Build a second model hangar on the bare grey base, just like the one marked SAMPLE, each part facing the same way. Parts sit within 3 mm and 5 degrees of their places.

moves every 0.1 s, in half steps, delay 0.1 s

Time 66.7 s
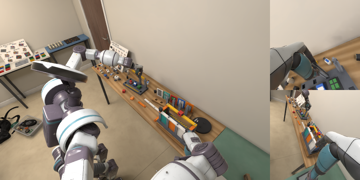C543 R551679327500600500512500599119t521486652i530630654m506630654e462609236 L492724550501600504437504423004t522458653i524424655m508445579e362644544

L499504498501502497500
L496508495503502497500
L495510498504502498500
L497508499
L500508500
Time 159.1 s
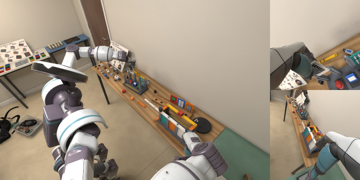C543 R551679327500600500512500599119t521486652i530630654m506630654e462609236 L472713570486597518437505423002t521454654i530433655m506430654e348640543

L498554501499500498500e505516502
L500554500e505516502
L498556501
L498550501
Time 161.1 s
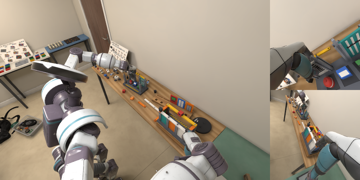C543 R551679327500600500512500599119t521486652i530630654m506630654e462609236 L472738571488598517437506423006t520456654i530431655m506429654e351648544

Lt501508500i500488500m500491500
Lt501505499i500492499m500494500
Lm500498500
hold
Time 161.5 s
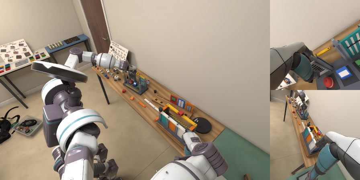C543 R551679327500600500512500599119t521486652i530630654m506630654e462609236 L472738571488598517437506423023t521463653i530421655m506420654e351648544

L500496500
L500472500
L500444500
L503422497e488468497
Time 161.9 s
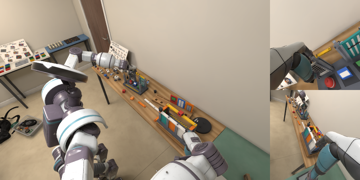C543 R551679328500600500512500599119t521486652i530630654m506630654e462609236 L472732571488598518437506423023t522463653i530421654m506420654e350646544

L507416491500500500500e492466497
L528426470e513466499
L547450449497500499500e544476501
L570468435e568478501
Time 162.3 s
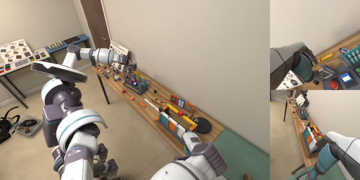C543 R551679327500600500512500599119t521486652i530630654m506630654e462609236 L477717565489598517437506423023t522464653i530421654m506420654e353640543

L577492427497500499500e581488500
L580500424497500497500e584496498
L577502423497500497500e587496495
L576500423497500497500e584494492
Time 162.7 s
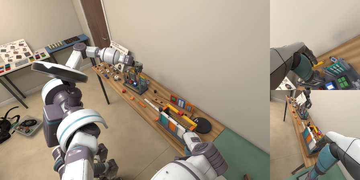C543 R551679327500600500512500599119t521486652i530630654m506630654e462609236 L492716551491598515437506423023t522464653i530421654m506420654e366638543

L578498423496500495500e588496488
L578498424e585494485
L578504423497500497500e590500481
L580496424498500494500e588500477
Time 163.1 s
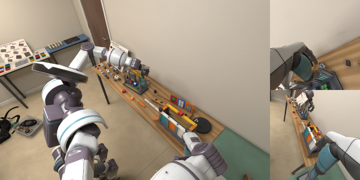C543 R551678327500600500512500599119t521486652i530630654m506630654e462609236 L511715532493599512437506423023t522464653i530421654m506420654e389637540

L576504423497500497500e589506474
Re500500500 L578500424497502497500e586502471
L578500423497502497500e583500466
L580492424498500494500e585498461
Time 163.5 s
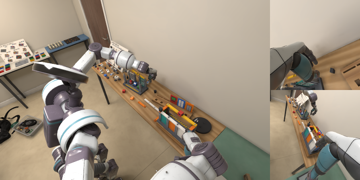C543 R551678327500600500512500599119t521486652i530630654m506630654e462608236 L528715515496599510437505423023t522464653i530421654m506420654e408637533

L575508422498500494500e582514462
L576506423e580514459
L578496424498500495500e581506451
L578498424496500495500e578506449
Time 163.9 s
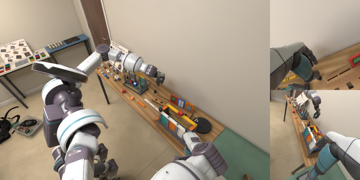C543 R551679327500600500512500599119t521486652i530630654m506630654e462609237 L545716499498600508437505422023t522464653i530421654m506420654e426639524

L578502423e576512445
L578500423498500496500e575512441
L576504423498500494500e568514442
L565520434498500495500e561520445
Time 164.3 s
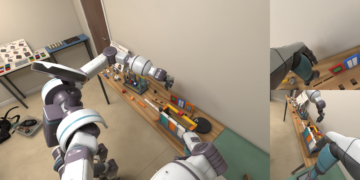C543 R551679327500600500512500599119t521486652i530630654m506630654e462609237 L561716482500600505437504422023t522464653i530421654m506420654e443642511

L554532448e551526452
L534546468e530530469
L515552485e517532484
L505532498e503518497
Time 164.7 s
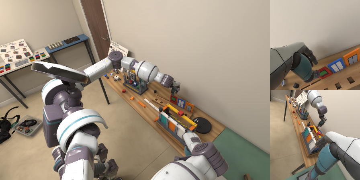C543 R551679327500600500512500599119t521486652i530630654m506630654e462609237 L569724474501600505437505422023t522464653i530421654m506420654e450646504

L500512500499500498500e500506500
hold
hold
L500518500
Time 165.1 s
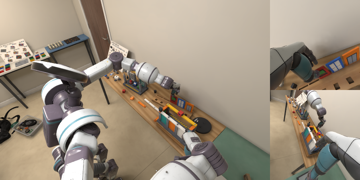C543 R551679327500600500512500599119t521486652i530630654m506630654e462609236 L570726474502600505437505422023t522464653i530421654m506420654e451648503

L501536502
L502548504
L502544504
L501544502e503520497
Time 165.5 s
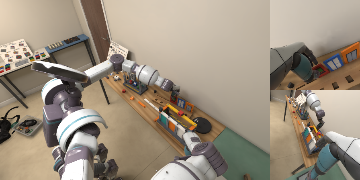C543 R551679327500600500512500599119t521486652i530630654m506630654e462609236 L570735474502600505437505422023t522464653i530421654m506420654e451654503

L501538502499500498500e503516497
L500524500
L500508500
hold
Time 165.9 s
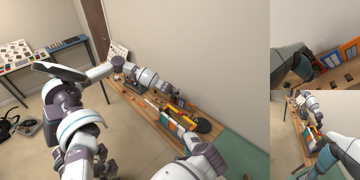C543 R551679327500600500512500599119t521486652i530630654m506630654e462609236 L570741474503600504437505422023t522464653i530421654m506420654e452656502

hold
Li500501500m500501500
Lt500497500i500504500m500505500
hold
Li500504500m500505500
Lt500497500i500504500m500505500
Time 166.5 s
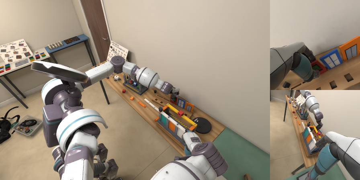C543 R551679327500600500512500599119t521486652i530630654m506630654e462609236 L570740474503600504437505422016t522461653i530424654m506425654e452656502

Li500504500m500505500
Lt500497501i500505500m500505500
Lt499497501i500505500m500505500
Lt499496500i500505500m500505500
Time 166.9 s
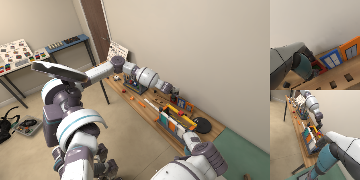C543 R551679327500600500512500599119t521486652i530630654m506630654e462609236 L570740474503600504437505422009t522459653i530429655m506430654e452656502

Lt500494500i500505500
Lt500497499i500501499m500501499
Lt501493498i500502499m500501499
Lt501490497i500504498m500503498
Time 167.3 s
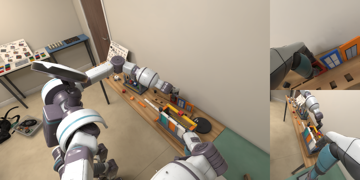C543 R551679327500600500512500599119t521486652i530630654m506630654e462609236 L570740474503600504437505422003t521456654i530433654m506433655e452656502

Lt501491497
L500496500t501490497i500506498m500505498
L496474502500502500500
L491450504500506500500
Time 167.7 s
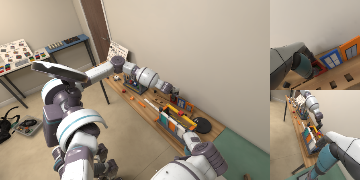C543 R551679327500600500512500599119t521486652i530630654m506630654e462609236 L570740474503600504437505422002t522455653i530433654m506433655e451655503

L473444518500518500500e460462544
L455452533500528500500e439460561
L445462544498534501500e424468570
L443468544498538501500e414476572
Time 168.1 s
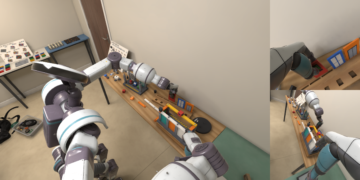C543 R551679327500600500512500599119t521486652i530630654m506630654e462609236 L565730478503600505428506430002t522455653i530433654m506433655e444649511

L440476543498538501500e415478565
L442474543498538501500
L445468544498538501500
L442476543498538501500
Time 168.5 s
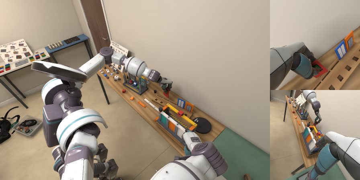C543 R551679327500600500512500599119t521486652i530630654m506630654e462609236 L553723487504600504412506453002t522455653i530433654m506433655e426644524

L445474544498536501500e414484544
L443472544498536501500e418482538
L445472544498538501500e419484533
L445472544498538501500e419486529
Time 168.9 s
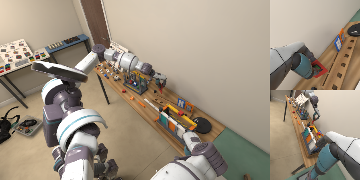C543 R551679327500600500512500599119t521486652i530630654m506630654e462609236 L541718496504600503403505478002t522455653i530433654m506433655e408641534

L445470544498538501500e423490525
L443476544498538501500e429502522
L443478544498538501500e430506520
L446470546498536501500
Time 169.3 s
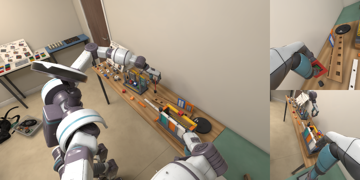C543 R551679327500600500512500599119t521486652i530630654m506630654e462609236 L527712506505600502401505510002t522455653i530433654m506433655e388639540

L447470543498536501500
L444478542499538503500
L446474546499538503500
L446474546498538501500
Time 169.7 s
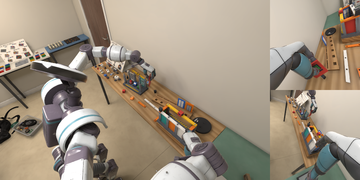C543 R551679327500600500512500599119t521486652i530630654m506630654e462608236 L515706515505600501407504536002t522455653i530433654m506433655e376644543

L445474544498538501500e467514505
L445478544499536503500
L451492539501532502500
L462512532499528503500
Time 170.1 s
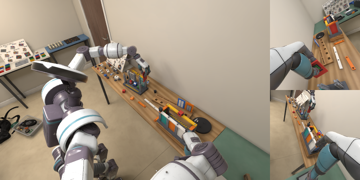C543 R551679327500600500512500599119t521486652i530630654m506630654e462609236 L505701523505600499418504557002t522455653i530433654m506433655e371646544

L478534520499516503500
L492544508499506503500e504514500
L498532501
L500510500
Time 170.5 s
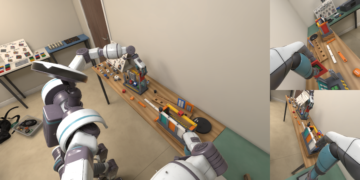C543 R551679327500600500512500599119t521486652i530630654m506630654e462609236 L499707528504600499426504568002t522455653i530433654m506433655e369651544

hold
hold
L500504500500506500500
L499510498499512498500
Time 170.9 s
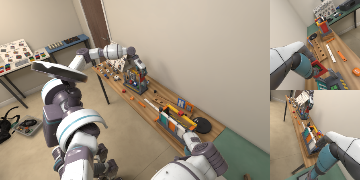C543 R551679327500600500512500599119t521486652i530630654m506630654e462609236 L499708528504600499427504568002t522455653i530433654m506433655e369651544

L499512498
L500508500
L500510500t500491498i499506498m501505498
L498514501
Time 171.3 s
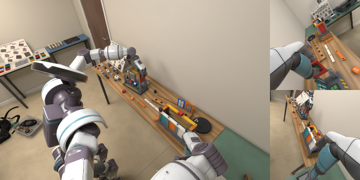C543 R551679327500600500512500599119t521486652i530630654m506630654e462609236 L499710528504600498430504572002t522455653i530433654m506433655e370653544

L498512501500502500500
hold
L502500499500500500500
hold
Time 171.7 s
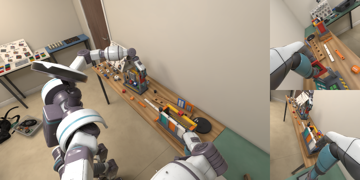C543 R551679327500600500512500599119t521486652i530630654m506630654e462609236 L499712528504600498431504572002t522455654i530433655m506434655e370654544

L500502500
L500520500
L501540502
L501552502501502502500e506516499
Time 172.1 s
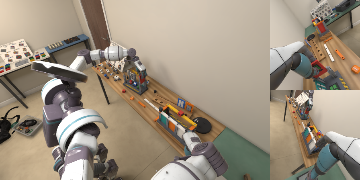C543 R551679327500600500512500599119t521486652i530630654m506630654e462609236 L499715527504600498431504572002t522455654i530433655m506434655e370656544

L501552502e506514499
L502552499e506518499
L502552499501502502500e510520498
L500552500e510520498
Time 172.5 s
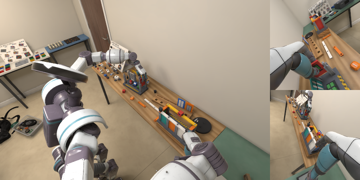C543 R551679327500600500512500599119t521486652i530630654m506630654e462609237 L499725528503600498431504572002t522455654i530433655m506434655e371659544

L502550499e510520498
L500546500e504520498
L500532500500500500500e504516498
L498518501e502510499
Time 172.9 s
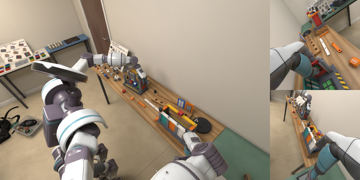C543 R551679327500600500512500599119t521486652i530630654m506630654e462609236 L500737528502600498432503573002t522455654i530433655m506434655e374664543

Le500500500
hold
hold
Lt500493497i500504498m500503498
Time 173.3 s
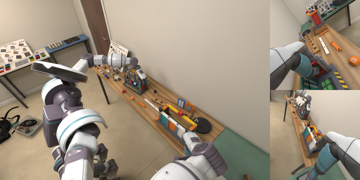C543 R551679327500600500512500599119t521486652i530630654m506630654e462609236 L500738528502600498432503573001t522455654i530433655m506434655e374664543

Lt500498499i500501499m500501499
Lt500501500i500499500m500499500
hold
Lt500501500i500499500m500499500
Lt500501500i500499500m500499500
Lt500503500i500497500m500497500
Lt500506500i500493500m500492500
Lt500507500i500491500m500489500
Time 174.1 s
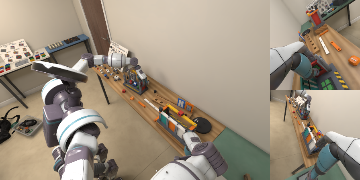C543 R551679327500600500512500599119t521486652i530630654m506630654e462609236 L499738528502600498432503573007t521458654i530430654m506431655e374664543

Lt500504500m500492500
hold
hold
L500496500
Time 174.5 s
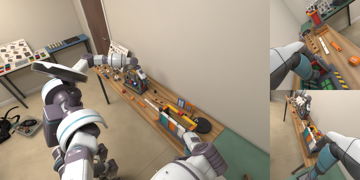C543 R551679327500600500512500599119t521486652i530630654m506630654e462609236 L499738528502600498432503573022t521464654i530422654m506421655e374664543

L500474500t500499500
L502448499
L507426495500498500500e499466503
L514424487500492500500e501460502
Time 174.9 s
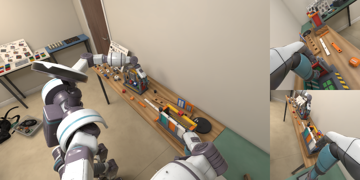C543 R551679328500600500512500599119t521486652i530630654m506630654e462609236 L500732528502600498432503573022t521463654i530421654m506421655e373662544

L538446468500480500500e517468499
L562476451500470500500e533474496
L573498442500464500500e543476494
L576500439500462500500e549474492
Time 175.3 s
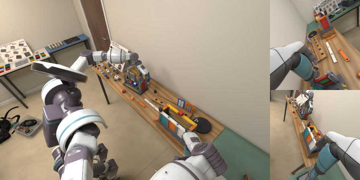C543 R551679327500600500512500599119t521486652i530630654m506630654e462609236 L507721522502600499423503563022t521463654i530421654m506421655e377655543

L576500439499462498500e556470489
L573500438501464497500e565466485
L574500439501464497500e570460480
L573502438501464497500e577460475
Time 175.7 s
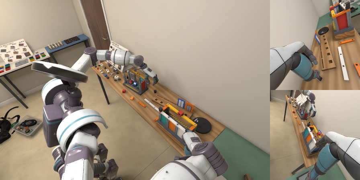C543 R551679327500600500512500599119t521486652i530630654m506630654e462609237 L525721508502600500407502537022t521463654i530421654m506421655e393646540

L576502439501462497500e579458470
L576502439501462497500e585468465
L576502439502462499500e587474460
L574502439502464499500e587482455
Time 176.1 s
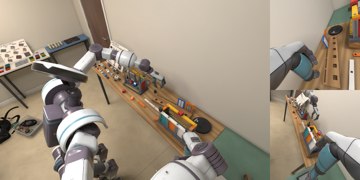C543 R551679327500600500512500599119t521486652i530630654m506630654e462609237 L541721495503600500401503510022t521463654i530421654m506421655e410639533

L576500439501464497500e590488450
L576504439502462499500
L574508439502462499500
L577502440504462498500e591502434
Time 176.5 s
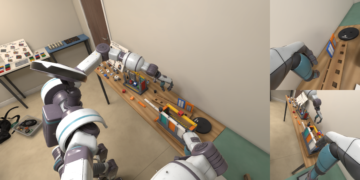C543 R551679327500600500512500599119t521486652i530630654m506630654e462608236 L557721482502600501402503482022t521463654i530421654m506421655e429638521

L576502439504462498500e592498425
L576500439504462498500e591506419
L578498440504462498500e588510411
L576504439502464499500e588512403
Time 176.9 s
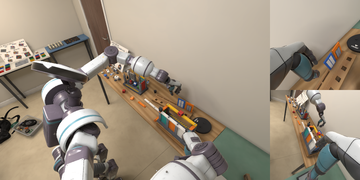C543 R551679327500600500512500599119t521486652i530630654m506630654e462608237 L571721471503600502409503459022t521463654i530421654m506421655e444639509

L578500438502464499500e585518395
L578502438504462498500e578550394
L576504439504462498500e574580389
L571508443504466498500e565588384
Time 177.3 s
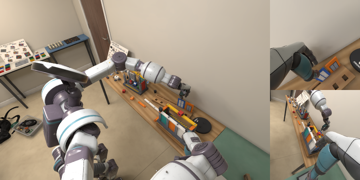C543 R551679327500600500512500599119t521486652i530630654m506630654e462609237 L589721457502600503426504433022t521463654i530421654m506421655e465649482

L550526459502476499500e544578406
L528540475502486499500e525562437
L510530493503492497500e511536471
Le502516495
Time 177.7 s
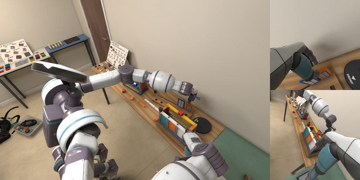C543 R552679327500600500512500599119t521486652i530630654m506630654e462609236 L598725449501600503436503423022t521463654i530421654m506421655e472660469

hold
hold
L501500497
hold
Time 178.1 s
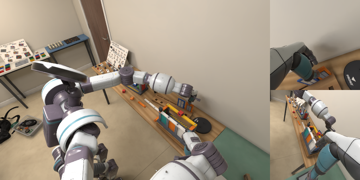C543 R551679328500600500512500599119t521486652i530630654m506630654e462609237 L598726450502600504438505422022t521463654i530421654m506421655e472662468

L501502497
L502502499
hold
hold
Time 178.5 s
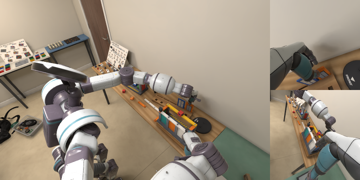C543 R551679327500600500512500599119t521486652i530630654m506630654e462609236 L599727449502600504438505422022t521463654i530421654m506421655e472662468

hold
L500518500e499520498
L500536500e498540494
L500548500e499542492
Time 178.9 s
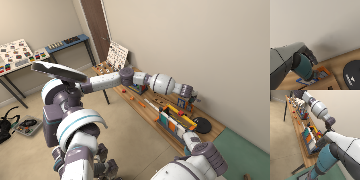C543 R551679327500600500512500599119t521486652i530630654m506630654e462609236 L598729449502600504438505422022t521463654i530421654m506421655e472664467

L501546502
L501546502501500502500
L501540502
L499526498
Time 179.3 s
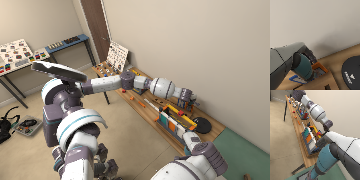C543 R551679327500600500512500599119t521486652i530630654m506630654e462609236 L599739449501600504437504422022t521463654i530421654m506421655e472671465

hold
hold
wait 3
L499500503
hold
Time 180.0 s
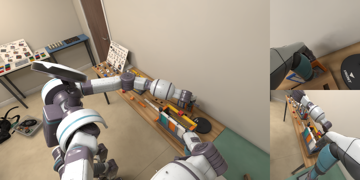C543 R551679327500600500512500599119t521486652i530630654m506630654e462609236 L599741449501600505437504422022t521463654i530421654m506421655e472673465

L499498503
hold
hold
hold
